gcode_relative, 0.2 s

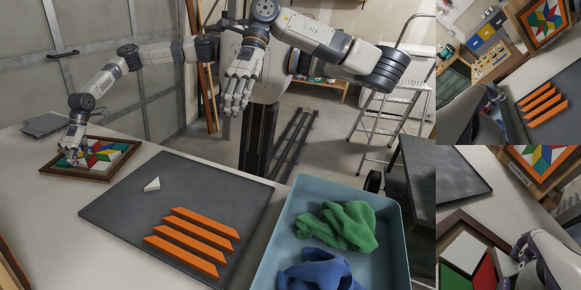R 612 -456 38, 0 1 -100, 96 29 0, 20, tips 17 23 107, 17 71 108, 7 45 63, -10 43 56, -22 41 51. L 525 113 359, 0 0 -100, -100 0 0, 96, tips 15 12 123, 21 -106 124, 4 -106 125, -13 -107 122, -28 -104 102. Base. Camera 1102 347 608, -77 -37 -52, -45 89 3

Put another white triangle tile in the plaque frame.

T1 G91 G1 X0.1 Y-0.6 Z-7.8 A0.4 B0.1 C0.5 S4.9
